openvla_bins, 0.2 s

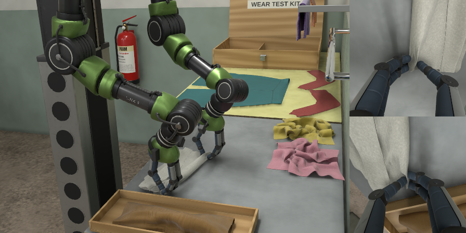R -27 198 1193, 3 94 35, 83 17 -53, 0, tips 0 -9 146, 12 6 147, -12 5 146. L 116 120 1392, 2 93 36, -86 -16 49, 13, tips 0 27 145, 12 -2 147, -12 -3 147. Base. Camera 1405, -5 -94 -34

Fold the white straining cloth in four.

128 128 128 128 128 128 0 128 133 125 128 124 125 128 125 126 128 128 128 128 128 128 0 128 116 124 128 136 124 128 136 123 128 128 128
